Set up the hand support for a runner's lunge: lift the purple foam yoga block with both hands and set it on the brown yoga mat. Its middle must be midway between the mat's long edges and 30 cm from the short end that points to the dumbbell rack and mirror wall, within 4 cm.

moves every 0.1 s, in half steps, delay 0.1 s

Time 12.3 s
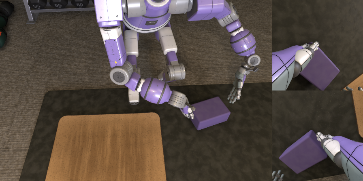C549 R581754442578525557476597490029t556604574i527643597m505653602r482645597e483692442 L625753462411531467462409518030t556396574i527357597m504345600r483355597e616664514

Re493482449
R500500500e497480448
Re499478447
Re503476447
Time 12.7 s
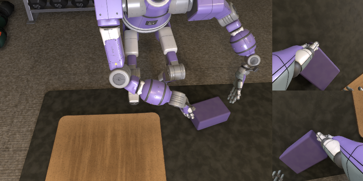C549 R581754442578525557476597490029t556604574i527643597m505653602r482645597e482688433 L625753462411531467462409518030t556396574i527357597m504345600r483355597e616664514

Re507474452
R504502500e513480467 L503502503500498500500
R511502502500498500500 L508506510500496500500
R522512507497496499500 L513518518499494498500
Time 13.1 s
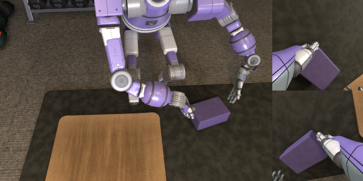C549 R582754442578525557476597491029t556604574i527643597m505653602r482645597e484683424 L626754463411531466462409518030t556396574i527357597m504345600r483355597e616664514

R528524513497494499500 L518530525501492497500
R528544522 L515550522501492497500
R520566524 L505568513501492497500
R515562522500508500500 L493562503500494500500
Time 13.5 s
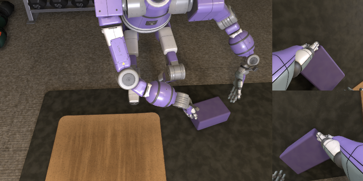C549 R586759445577525559477597489030t556604574i527643597m505653602r482645597e491684428 L629760467413532462460410516030t556396574i527357597m504345600r483355597e615668511

R517538511503518501500 L483536496
R520518501505522502500 L483514494500500500500
R520508497508522503500 L485506495499502503500
R515502494507518502500 L488500496
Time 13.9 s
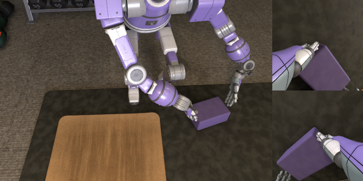C549 R590768447582524552476597494029t556604574i527643597m505653602r482645597e499686436 L626768466414531460460410515030t556396574i527357597m504345600r483355597e612674504

R513500495504516500500 L488500496
R511498496504514499500 L489500498
R509500496506514498500 L488500496499500503500
R507500497505512496500 L488498496
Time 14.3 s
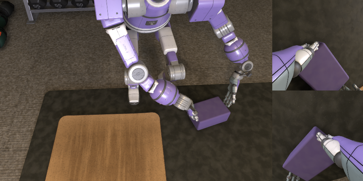C549 R593768446588522543476597500030t556604574i527643597m505654602r482645597e500686438 L624769466413530460461409516030t556396574i527357597m504345600r483355597e611675505

R507498502503508492500 L488498496
R507498502503504490500 L488500496i500501502m500502502
R505498502503502492500m500498503 L488500496i500501502m500502502
R506492504502502493500 L488494496m500502502r500502502
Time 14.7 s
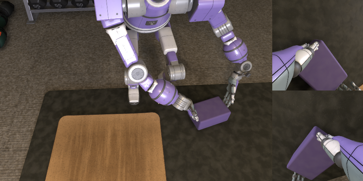C549 R595768445591518538479598504031t556604574i526644596m504655600r482645597e501686440 L622768465413530460461409516032t556396574i527355595m504344599r483354596e610674507

R506484504m501497504 L490486495m500503503r500502503
R504468500i501499501m501496505r500499501 L489474494m500505505r500503503
R503452497 L487458488
R496446491502500495500i501498502m500495506 L478452483r500503503
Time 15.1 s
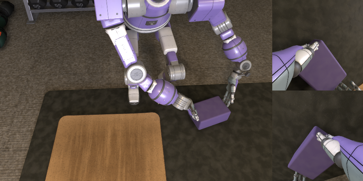C549 R595766445591517537480598505032t556604574i527645595m504656599r482646596e498687438 L621766464414531460461409516032t556396574i527355595m504344598r482354596e610672511

R492450484m500494506e457502478 L473454474i501503503m501506507r500503503
R493462481i500498503r500498502e469504491 L473466474498502505500m501507508r500503504
R497474486i500498503m500494507 L479478478i500503504
R502484495i500497504m500494506 L484490487i500503504m500505506e504496500
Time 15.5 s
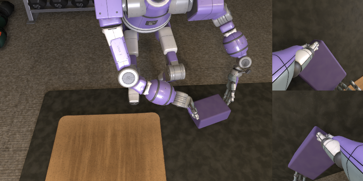C549 R592757441591517537479598505032t556604574i527645595m504656599r483646596e489687433 L617757460414531461460410516030t556396574i527356596m504345600r483355597e610666518

Ri500498503m500494507 Lm500505506e503500497
Ri500497503m500493507r499498502 Li500502502m500505506
Ri500497503m500494507 Lm500505506r499502502
Ri500496503r500498502
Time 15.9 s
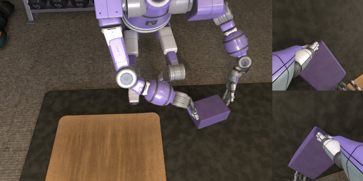C549 R592756440591517537479598505031t556604574i527644596m504655599r483645597e488687432 L616756459413531461460410516030t556396574i527357597m504346601r483356598e611664519

Ri500498502m500494507r500498502 Li500502502m501506506
R503494501m500493508r500498503 L490498495m501506506
R499492498i500498503 L486498491i500502502
R491492488i500498502r500499501 L478498481m501505506r500501501
